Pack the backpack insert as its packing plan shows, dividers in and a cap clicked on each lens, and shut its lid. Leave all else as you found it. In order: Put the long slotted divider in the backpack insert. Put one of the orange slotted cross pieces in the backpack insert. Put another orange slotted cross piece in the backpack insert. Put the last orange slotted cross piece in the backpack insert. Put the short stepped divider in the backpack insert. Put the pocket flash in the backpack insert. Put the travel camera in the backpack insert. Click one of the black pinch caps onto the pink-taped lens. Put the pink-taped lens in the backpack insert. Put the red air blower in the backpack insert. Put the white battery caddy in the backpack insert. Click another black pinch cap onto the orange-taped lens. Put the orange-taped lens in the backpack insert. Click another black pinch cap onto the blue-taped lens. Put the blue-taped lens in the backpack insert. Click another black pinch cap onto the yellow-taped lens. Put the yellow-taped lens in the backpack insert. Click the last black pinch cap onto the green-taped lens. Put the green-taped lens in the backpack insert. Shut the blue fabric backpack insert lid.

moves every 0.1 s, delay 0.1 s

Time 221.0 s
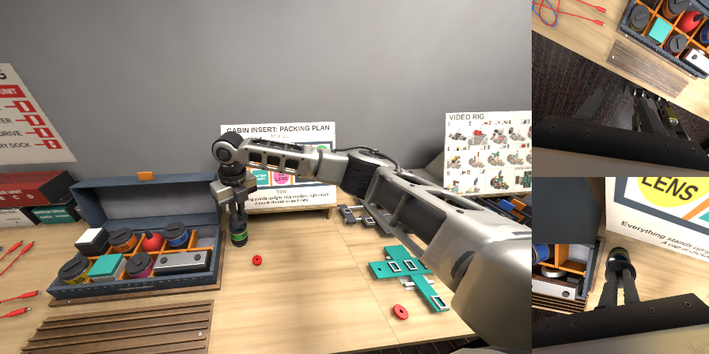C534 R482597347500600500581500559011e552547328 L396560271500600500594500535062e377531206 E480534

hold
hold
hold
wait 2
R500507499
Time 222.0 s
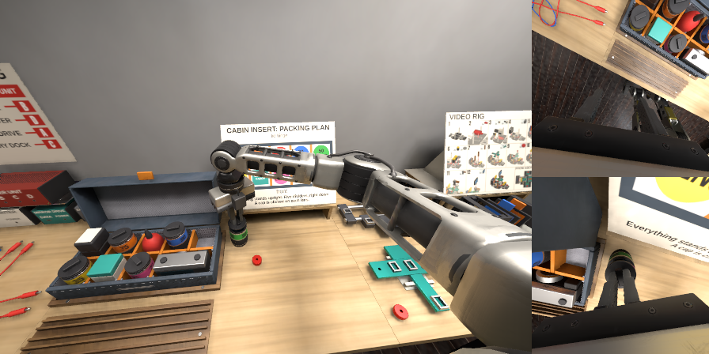C534 R481603346500600500581500559011e551550327 L396560271500600500594500535062e377531206 E480534

R500507500
R500505500
R500504500
R500505500
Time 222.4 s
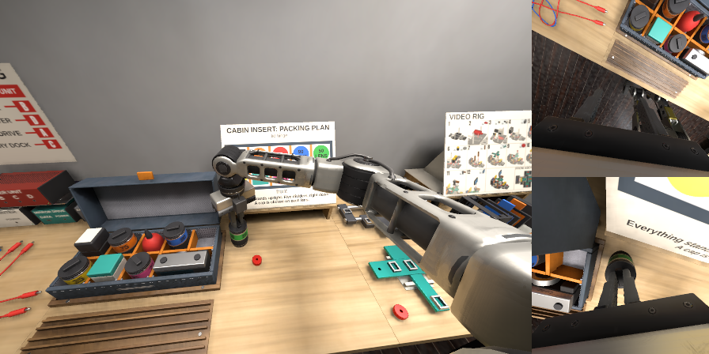C534 R481605346500600500581500559011e551551327 L396560271500600500594500535062e377531207 E480534

R500507500
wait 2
R500503500
R500501500
hold
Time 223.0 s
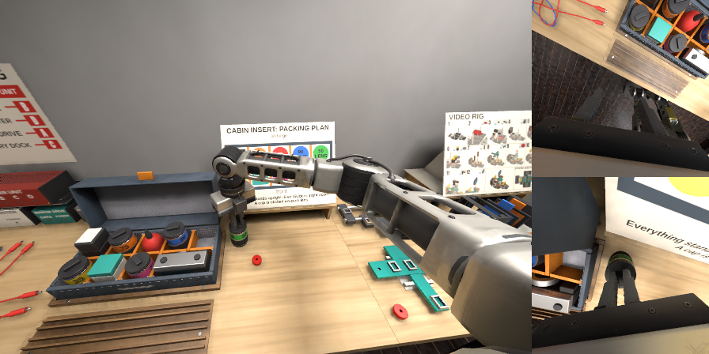C534 R481605346500600500581500559011e551551327 L396560271500600500594500535062e377531207 E480534

hold
R500501499500500500540
R500501500500500500540
R500500500500500500540
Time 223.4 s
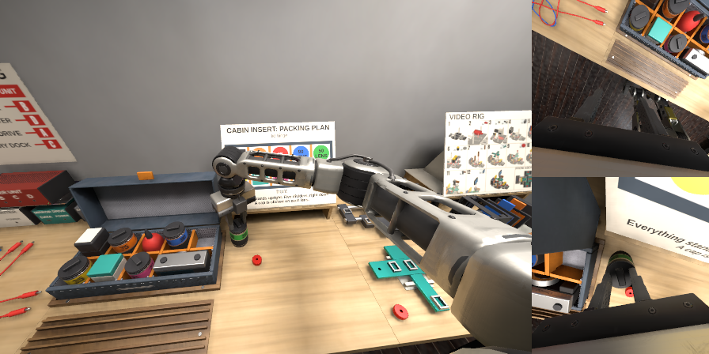C534 R482605346500600500581500559051e551551327 L396560271500600500594500535062e377531206 E480534

hold
hold
hold
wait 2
R500505501
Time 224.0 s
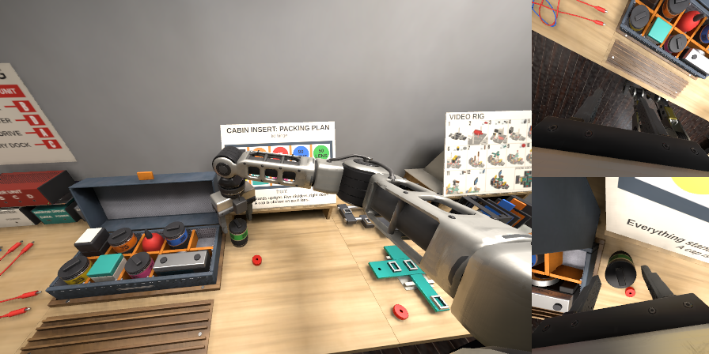C534 R482605346500600500581500559071e551551327 L396560271500600500594500535062e377531206 E480534

R500510501
R500512500
R500510499
R500509499
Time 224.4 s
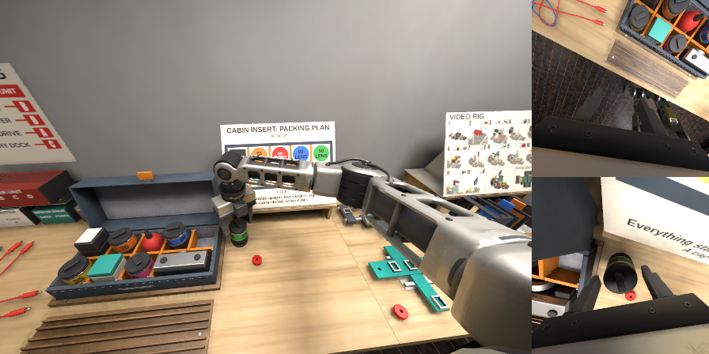C534 R482610346500600500581500559071e551553326 L396560271500600500594500535062e377531206 E480534

R500507500
R500504500
R500502500
R500501500500500500460
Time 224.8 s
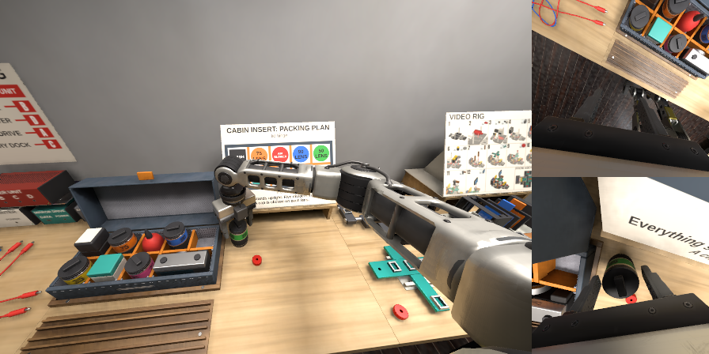C534 R482612346500600500581500559071e551554326 L396560271500600500594500535062e377531206 E480534

R500500500500500500460
R500500500500500500460
R500500500500500500490
R500500500500500500490
R500500500500500500490
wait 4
R500490500
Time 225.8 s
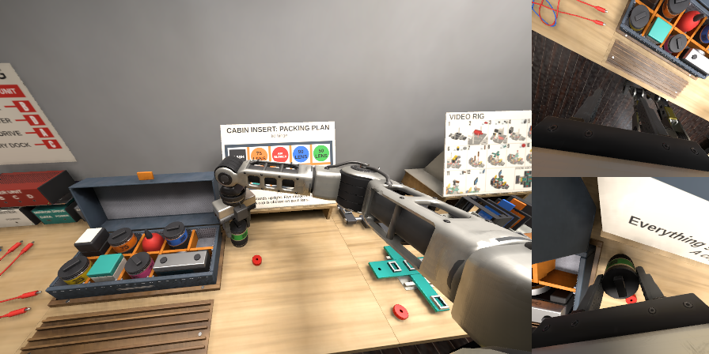C534 R482612346500600500581500559055e551554326 L396560271500600500594500535062e377531206 E480534

R500478500500499500500
R499464500500497500500
R496456499500495500500e497477505
R486457497500494500500e487475504
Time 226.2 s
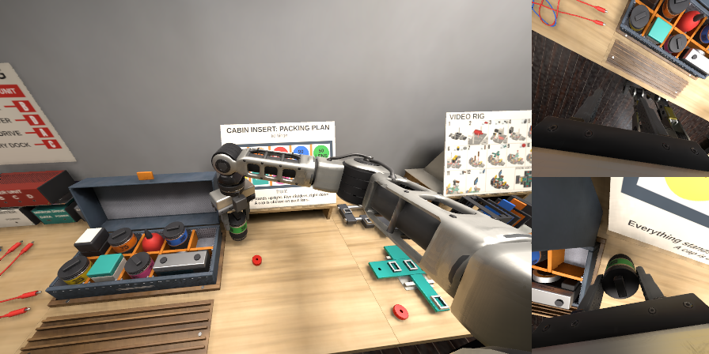C534 R481601346500600500579500561055e551550327 L396560271500600500594500535062e377531206 E480534

R473464493500493500500
R461478489500493500500
R456492487500494500500
R461503489500496500500
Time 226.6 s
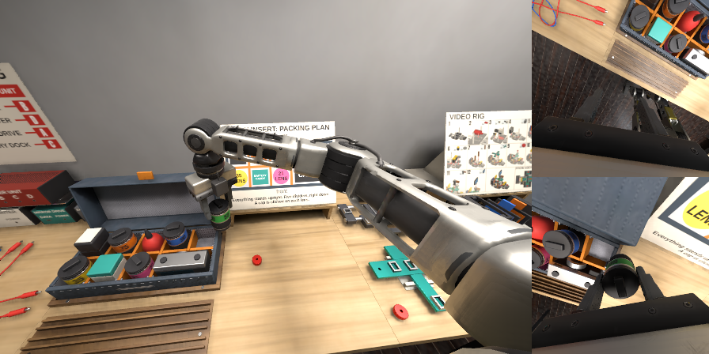C534 R466588342500600500572500570055e536542326 L396560271500600500594500535062e377531206 E480534

R471508492500497501500
R483512495500498501500
R493513498
R498509500
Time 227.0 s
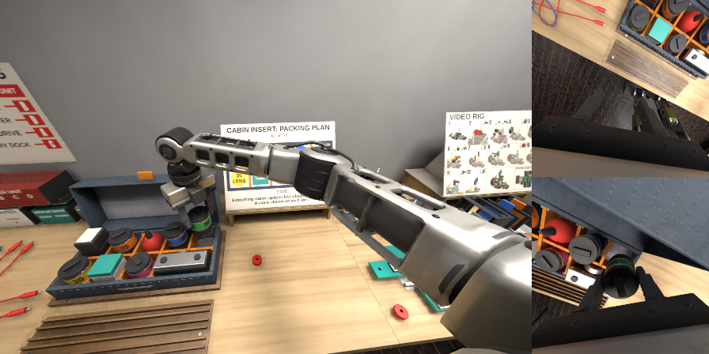C534 R457593339500600500570500572055e527543323 L396560271500600500594500535062e377531206 E480534

hold
hold
hold
hold
R499505500
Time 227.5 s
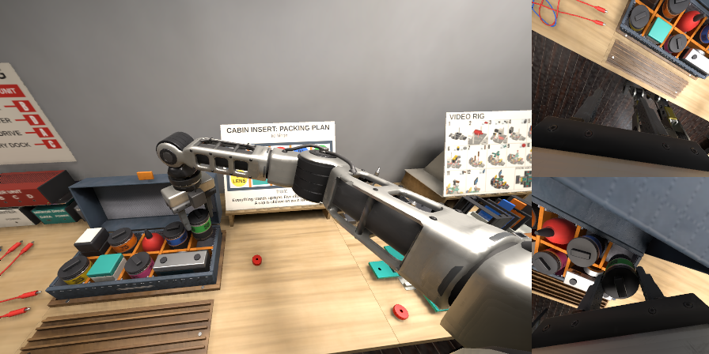C534 R457594339500600500570500572055e527544323 L396560271500600500594500535062e377531206 E480534

R498511500
R498514500
R499514500
R500516500
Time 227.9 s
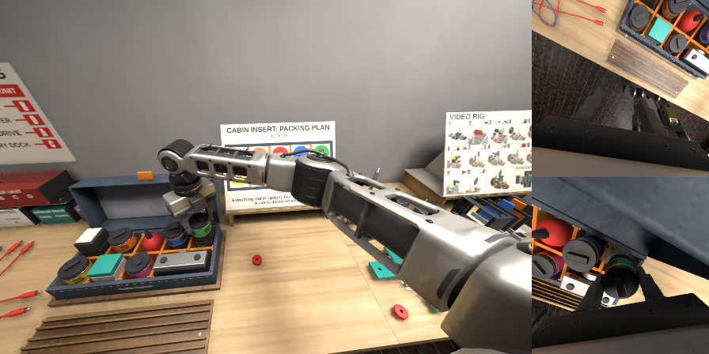C534 R456599339500600500570500572055e527546322 L396560271500600500594500535062e377531206 E480534

R500517500
R500517500
R500515500
R500511500
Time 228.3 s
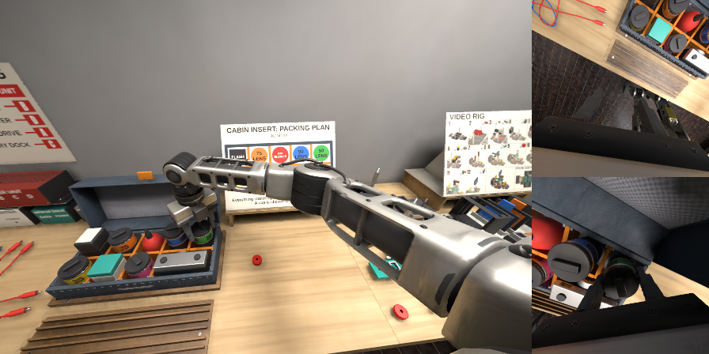C534 R456607339500600500570500572055e526550321 L396560271500600500594500535062e377531206 E480534

R500506499
R500502500
hold
hold
R500500500500500500510
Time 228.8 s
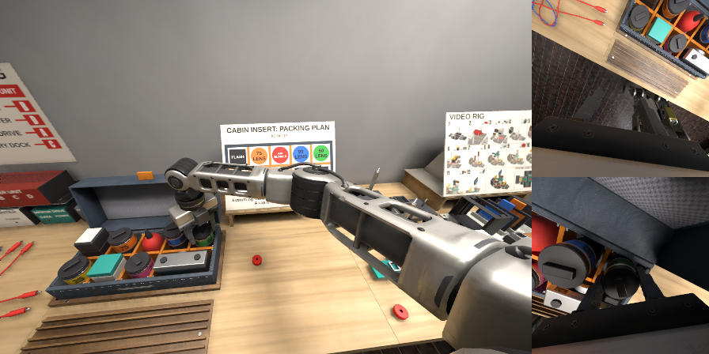C534 R456610339500600500570500572055e526552321 L396560271500600500594500535062e377531206 E480534

R500500500500500500507
hold
hold
hold
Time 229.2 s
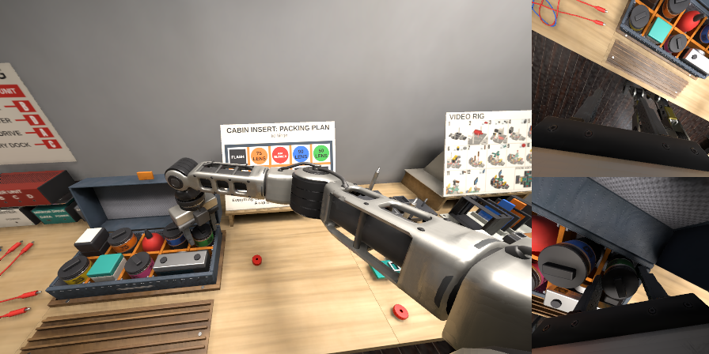C534 R456610339500600500570500572062e526552321 L396560271500600500594500535062e377531206 E480534

hold
R500490500e501493502
R501477500e503487504
R502464500500502500500e504480506
R506456499500503500500
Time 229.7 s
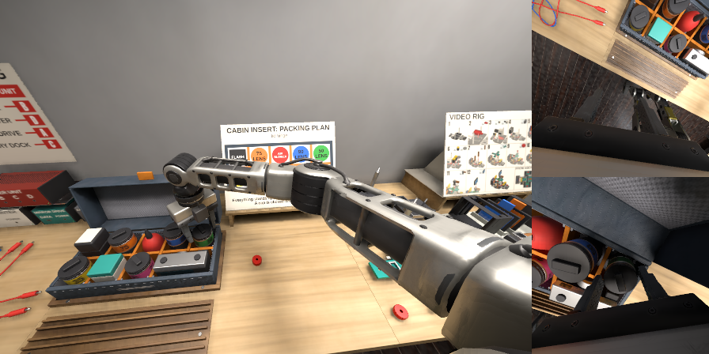C534 R456605339500600500570500572062e526549322 L396560271500600500594500535062e377531206 E480534

R519457498500505500500
R533464498500506500500
R544474497500506499500
R550482496500506499500
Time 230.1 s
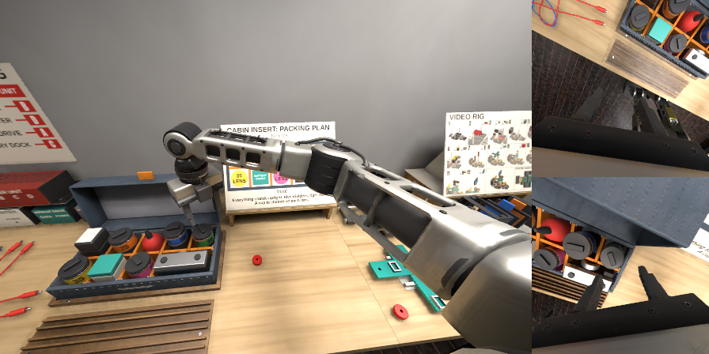C534 R467585339499600500575500566062e540541327 L396560271500600500594500535062e377531206 E480534

R552486496499506500500e551497506
R553487496499506500500e552487503
R553486496499506499500e551486499
R553487495499506499500e551493494
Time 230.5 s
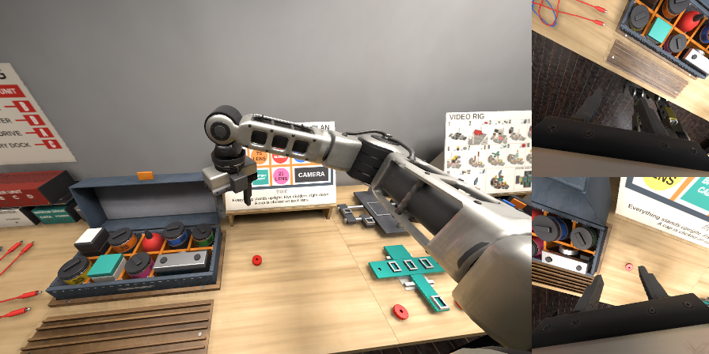C534 R490579337500600501581500559062e563537329 L396560271500600500594500535062e377531206 E480534

R552487495499506500500e550496490
R553487495499506499500e549493487 Le500502501
R553487496499506499500e550486483
R552487496499506500500e547487478
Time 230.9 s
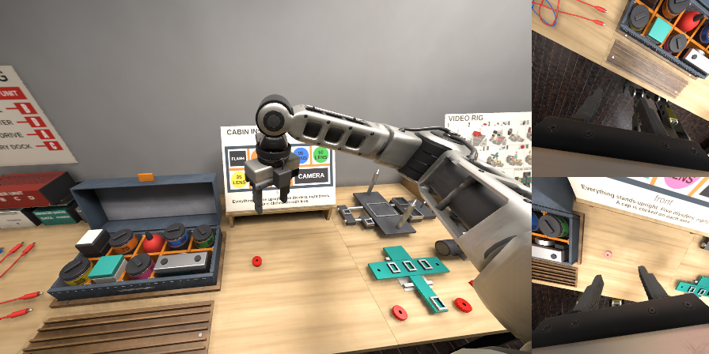C534 R510574335500600500585500552062e579536325 L396561271500600500594500535062e377531206 E480534

R552486496500505500500e547491474
R553486496500505499500
R553486496499506499500
R552486496499506500500
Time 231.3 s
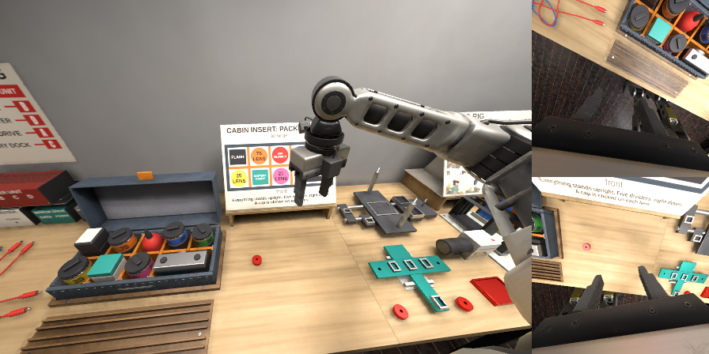C534 R536566333500600500590500544062e604531310 L396560271500600500594500535062e377531206 E480534

R549487496500505500500
R545488496500505499500
R534491497499504499500
R523494499499503499500
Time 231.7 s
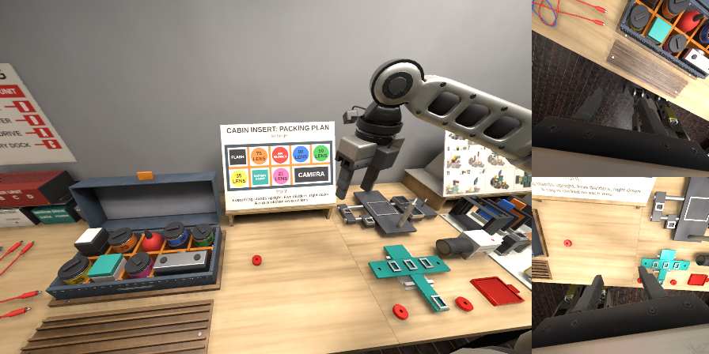C534 R554561332500600500593500537062e614530299 L396560271500600500594500535062e377531206 E480534

R512497500
hold
R500500500500500500500
hold
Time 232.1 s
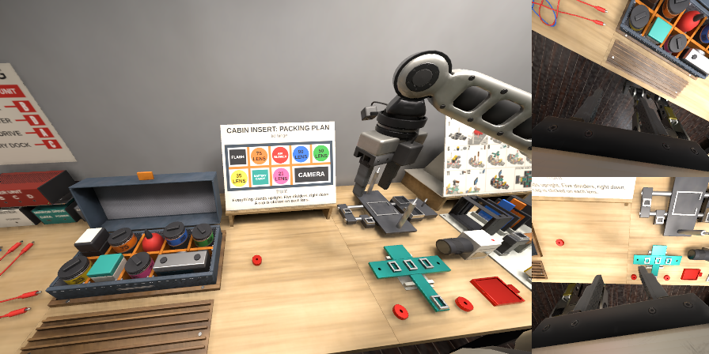C534 R561560331500600500594500535062e617530295 L396560271500600500594500535062e377531206 E480534

L501500502
L503500510501501500500
L505500521501502500500
L508500534502503501500
L510500544502504501500
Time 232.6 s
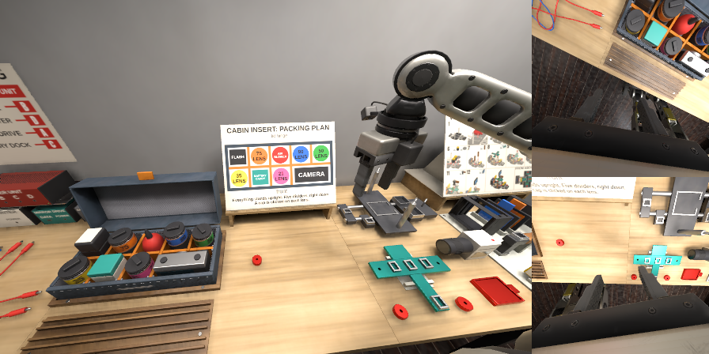C534 R561560331500600500594500535062e617530295 L398560275500600501594500534062e376531211 E480534

L512499550503504501500
L513499552503504501500e507497546
L513499552504504500500e510490543
L513499552504505501500e512491540
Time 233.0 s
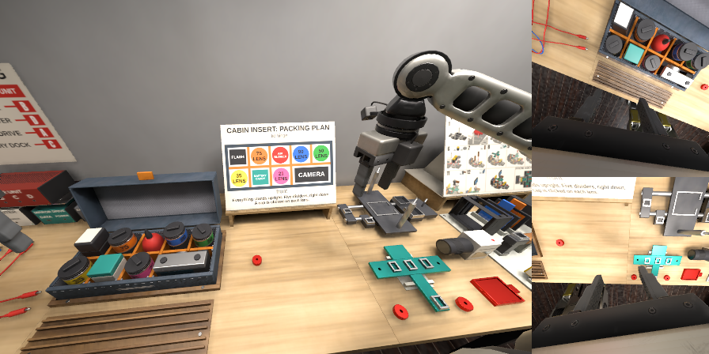C534 R561560331500600500594500535062e617530295 L403560296499600504596500528062e378531232 E480534

L512499552504505501500e516494543
L512499553504504501500e519495542
L513499553504504501500e522494540
L513499552504505501500
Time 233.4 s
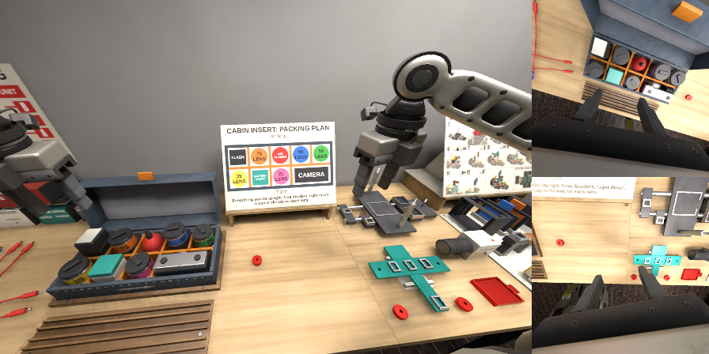C534 R561560331500600500594500535062e617530295 L408560319499600509598499521062e385528250 E480534

L512499552504505501500
L512499552504504501500
L512499550504504501500
L511499545503504501500
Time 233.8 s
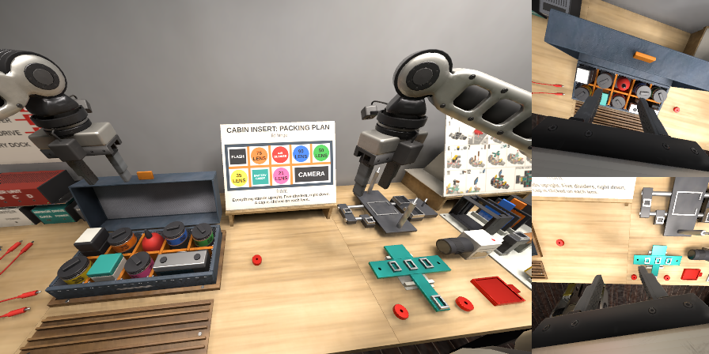C534 R561559331500600500594500535062e617530295 L414559345498599514599500514062e401525272 E480534

L508499535503503501500
L505499524503502501500
L501499512
hold
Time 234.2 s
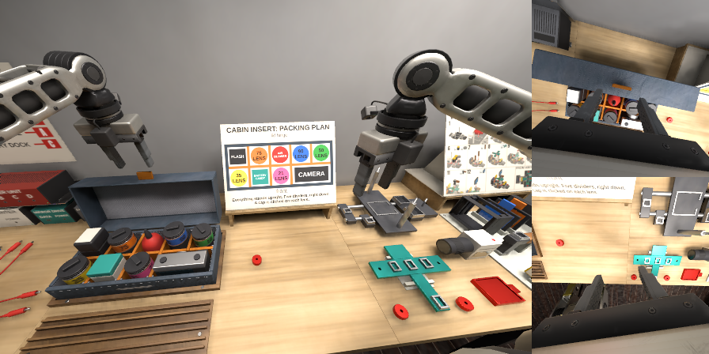C534 R561559331500600500594500535062e617530295 L418559358498599517600500510062e412523279 E480534

hold
L500499500
hold
hold
hold
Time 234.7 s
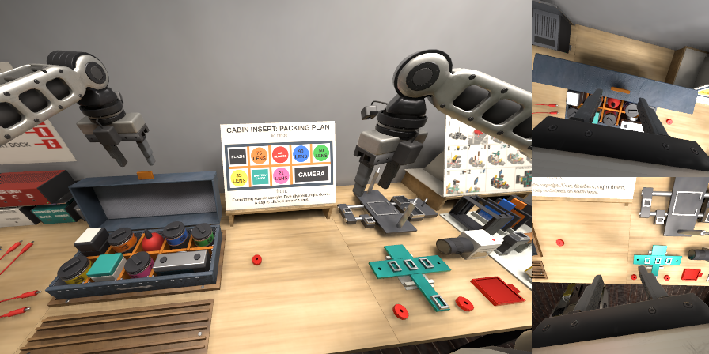C534 R561559331500600500594500535062e617530295 L418559358498598518600500510062e412523279 E480534

L500507502
L500515503
L500518503
L500517502
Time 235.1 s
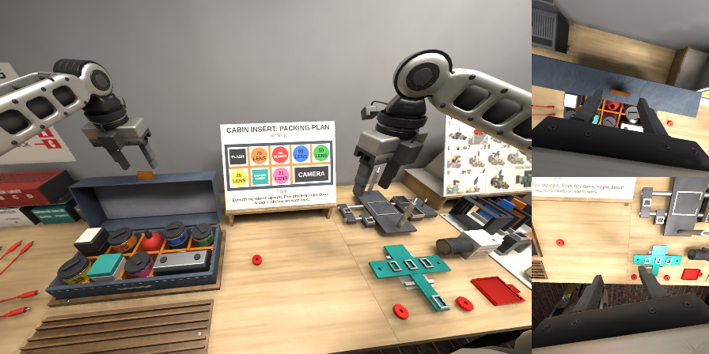C534 R561559331500600500594500535062e617530295 L418563359498598518600500510062e412525279 E480534

L500515502
L500513502
L500507502
L500502501
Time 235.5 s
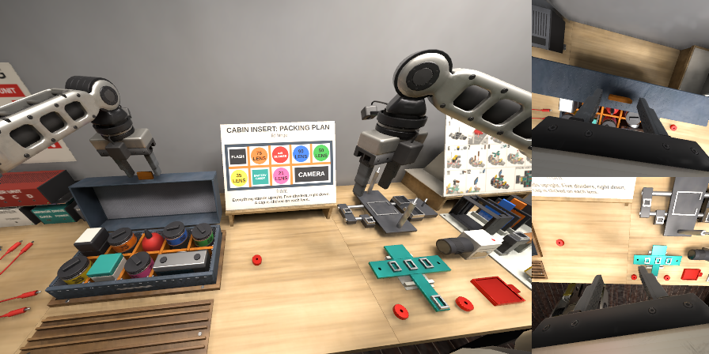C534 R561559331500600500594500535062e617530295 L418569360498598517600500510062e412528280 E480534

hold
L500500499500500500460
L500500500500500500460
L500500500500500500460
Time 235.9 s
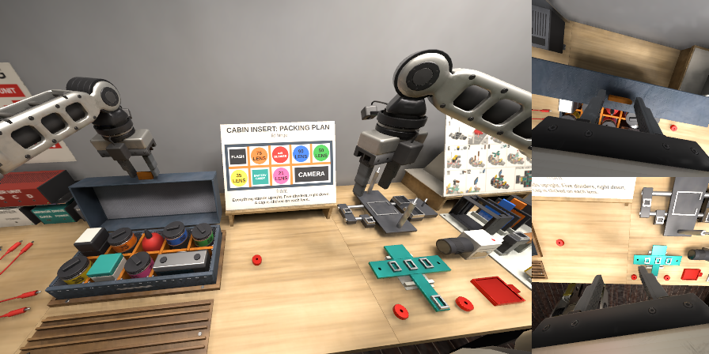C534 R561559331500600500594500535062e617530295 L417569360498598518600501510040e412528280 E480534

L500500500500500500490
L500500500500500500490
L500500500500500500490
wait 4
L501498491499500499500e490497493
L502495480
L503495470497501499500
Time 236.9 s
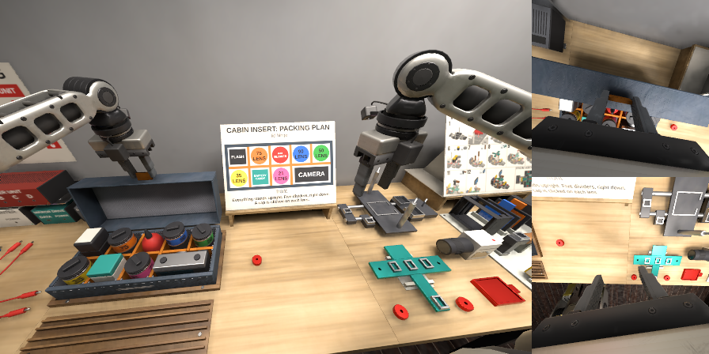C534 R561560331500600500594500535062e617530295 L418569357498598518599500510040e410528278 E480534

L504497467496501500500
L504499466496500500500
L504502466496501500500
L504505466496501500500
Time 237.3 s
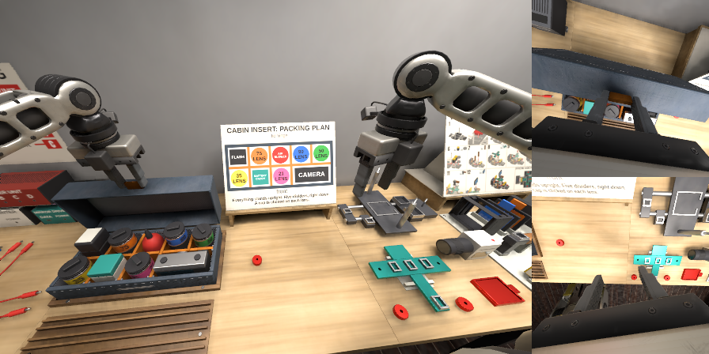C534 R561560331500600500594500535062e617530295 L419567342498599515600500510040e397530268 E480534

L504508467496500500500
L504511468496500500500
L504513469e486505482
R500500500 L503516471497501500500e487503482
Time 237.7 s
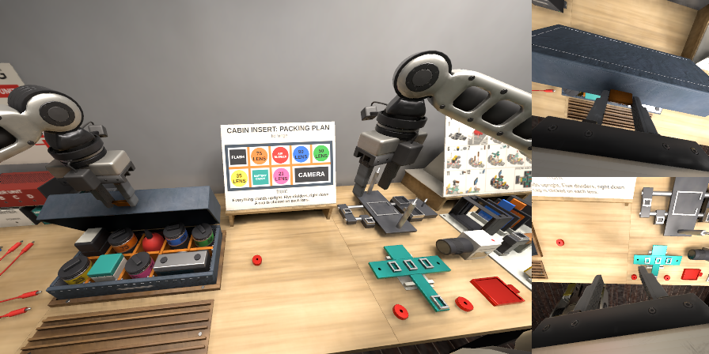C534 R561560331500600500594500535062e617530295 L421571328499599511600500510040e390533259 E480534

L503518472496500500500e489506483
L503521473496500500500
L503523475496501500500
L503525477
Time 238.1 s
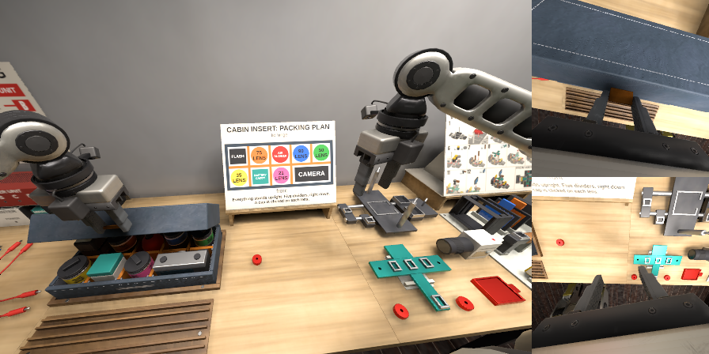C534 R560559331500600500594500535062e617530296 L422579316499600508600500510040e385536251 E480534

L503527479496500500500
L502528482
L502528485496500500500
L502525489497501500500
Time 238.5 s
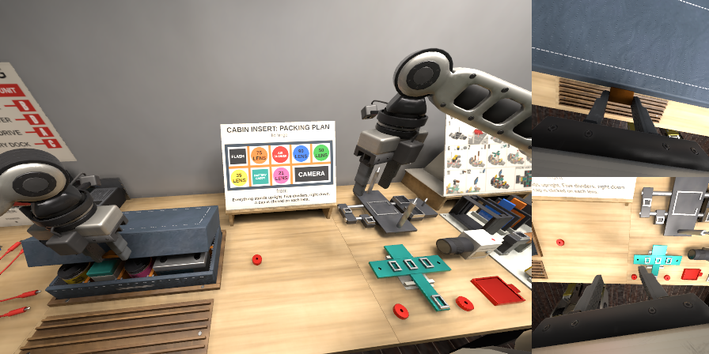C534 R560559331500600500594500535062e617530296 L423589308499600505600500510040e383539246 E480534

L501522492497500500500
L501519495
L501516497
L501514498498500500500
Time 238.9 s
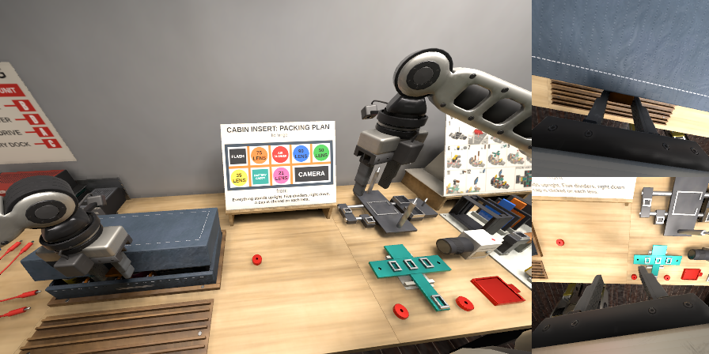C534 R561559331500600500594500535062e617530296 L423598304499600503599500510040e382544243 E480534

L501512499
L501510500
L500508500
L500506501
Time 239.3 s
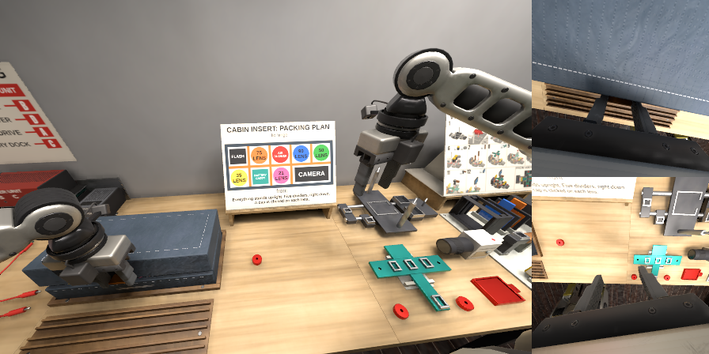C534 R561559331500600500594500535062e617530296 L423603302500600502600500510040e382546243 E480534

L500505501
L500504501
L500504501
L500504501
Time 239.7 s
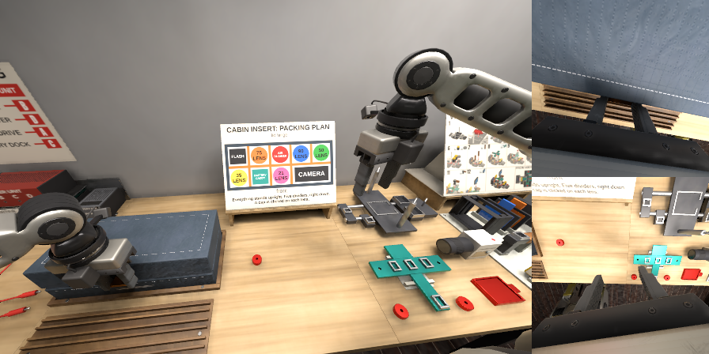C534 R561559331500600500594500535062e617530296 L423604302499600502600500510040e382546242 E480534

L500503501498500499500
L500503501
hold
L500502502
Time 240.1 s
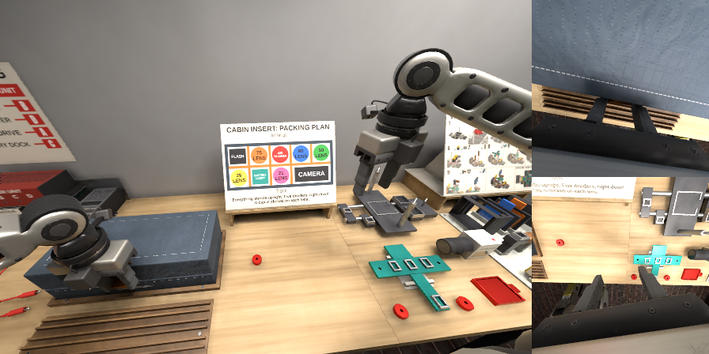C534 R561559331500600500594500535062e617530296 L423605302500600500600500510040e382547243 E480534

L500502502
L500503501
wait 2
L500500500500500500500
hold
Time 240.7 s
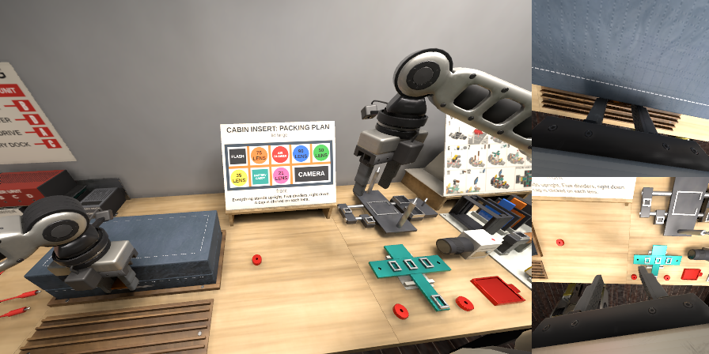C534 R560559331500600500594500535062e617530296 L423606302500600500600500510040e382547243 E480534

hold
hold
L500500501500500500520
hold
hold
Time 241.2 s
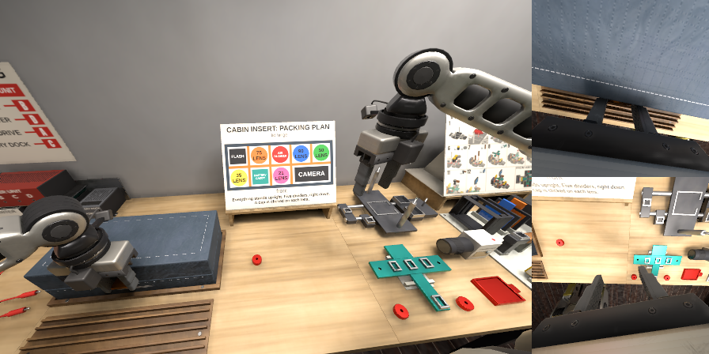C534 R561559331500600500594500535062e617530295 L423606302500600500600500510041e382547242 E480534

L500500500
hold
hold
L500490500
L500479501
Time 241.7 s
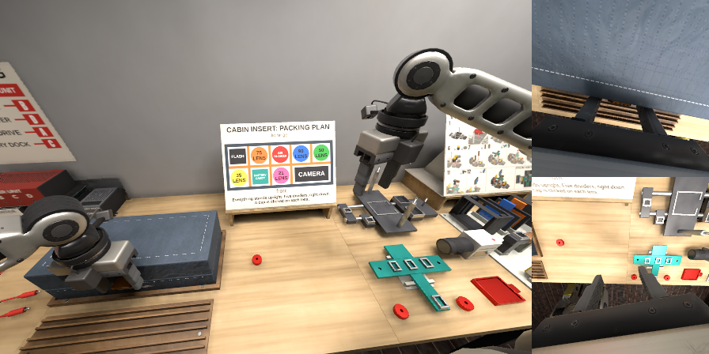C534 R561559331500600500594500535062e617530295 L424604302500600500600500510060e382546243 E480534

L499466500
L496457496500498500500
L487458485500495500500
L478464474499494500500
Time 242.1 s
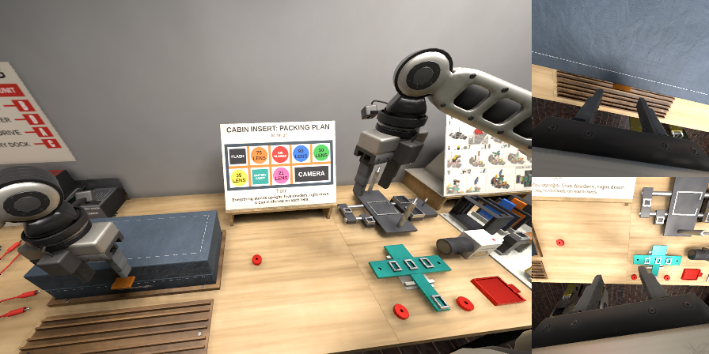C534 R560559331500600500594500535062e617530295 L421587299500600501599500513060e380540239 E480534

L472467468499493500500
L471468467500493500500
L472469467500493500500
L472469468499493500500
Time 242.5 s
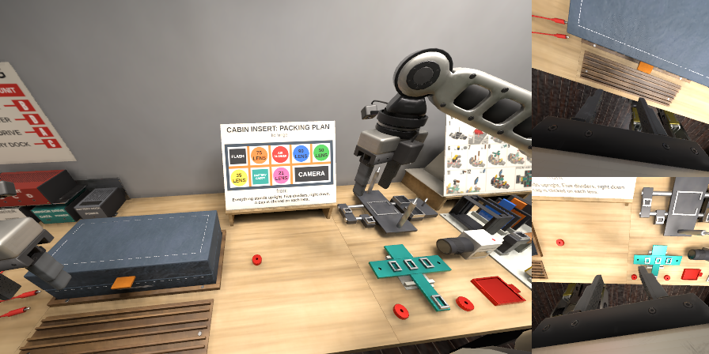C534 R561559331500600500594500535062e617530295 L409573285500600501597500524060e376534222 E480534

L472470469499493500500
L475473472500494500500
L481479478500495500500
L487486485
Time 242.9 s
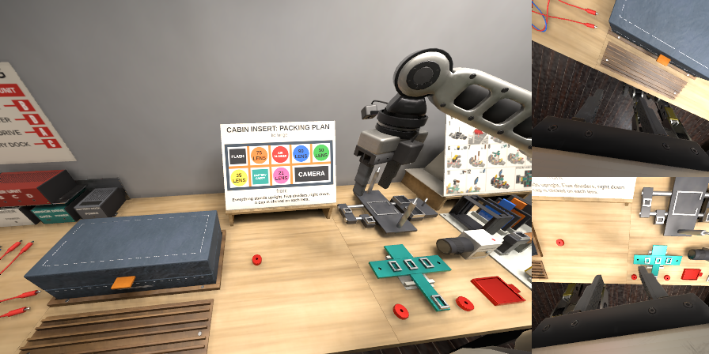C534 R561559331500600500594500535062e617530296 L398561273500600501594500533060e377531208 E480534

L493493493499499500500
L498499498499499500500
hold
hold
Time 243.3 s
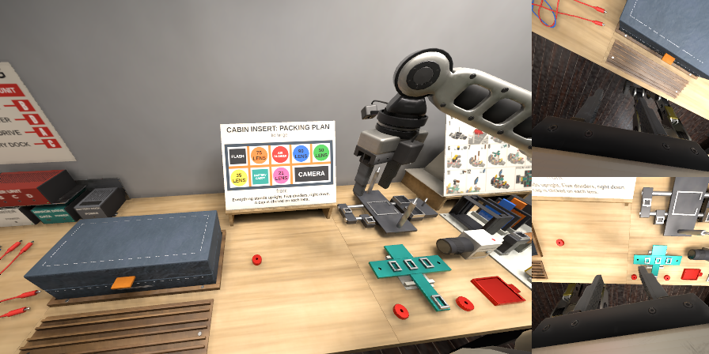C534 R561559331500600500594500535062e617530295 L396559271500600500594500534060e377531207 E480534

L500500500
hold
hold
hold
